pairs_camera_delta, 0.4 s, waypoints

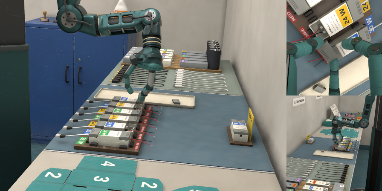R -16 -9 1383, -30 90 31, -39 -41 82, 40, tips 0 -31 153, 21 12 151, -27 15 152. Base. Camera 462, 5 -96 -28

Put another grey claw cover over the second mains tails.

position x=-12 y=+22 z=-27 rotation rx=-0.7 ry=+1.3 rz=+0.7 grip=-15 thumb thumb_x=+0 thumb_y=+6 thumb_z=-2 index index_x=+0 index_y=-1 index_z=+0 middle middle_x=+7 middle_y=-4 middle_z=-2 | base forward=-1 left=+0 turn_left=+0.0
